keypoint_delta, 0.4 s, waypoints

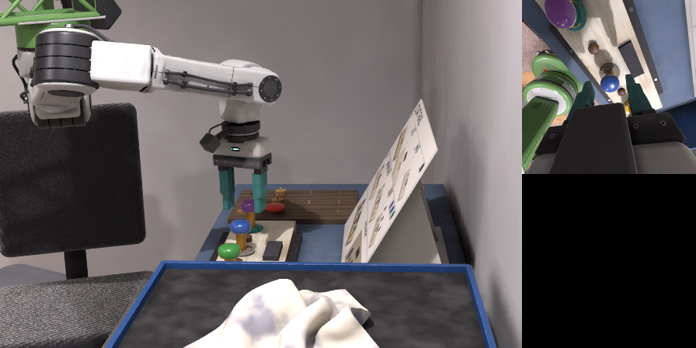R -46 461 1524, 0 100 0, 89 0 -45, 54. Base. Camera 572, -1 26 97, 100 3 0

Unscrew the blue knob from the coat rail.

R493503482506501509496501491 B500500500
